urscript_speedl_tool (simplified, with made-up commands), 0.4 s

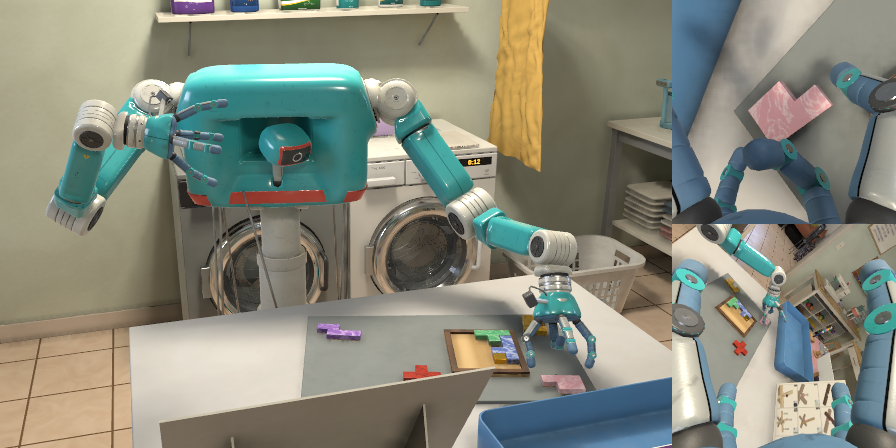R -221 323 1333, 98 19 11, 12 -8 -99, 126, tips 0 -73 123, 72 0 123, 0 72 123, -72 0 123. L 403 712 1214, -2 83 -56, -100 1 4, 89, tips 0 51 123, 97 0 107, 0 -51 123, 17 0 79. Camera 765, 0 34 94, 100 1 0

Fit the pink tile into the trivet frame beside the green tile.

right: speedl(in_tool([0.000, 0.000, 0.000, 0.00, 0.00, 0.00]), a=5)
right: rq_move(0)
right: set_thumb([0.000, 0.000, 0.000])
right: set_index([0.000, 0.000, 0.000])
right: set_middle([0.000, 0.000, 0.000])
right: set_ring([0.000, 0.000, 0.000])
left: speedl(in_tool([0.001, -0.003, 0.006, -0.01, -0.01, 0.00]), a=5)
left: rq_move(75)
left: set_thumb([0.000, 0.000, 0.000])
left: set_index([0.000, 0.000, 0.000])
left: set_middle([0.000, 0.000, 0.000])
left: set_ring([0.000, 0.000, 0.000])
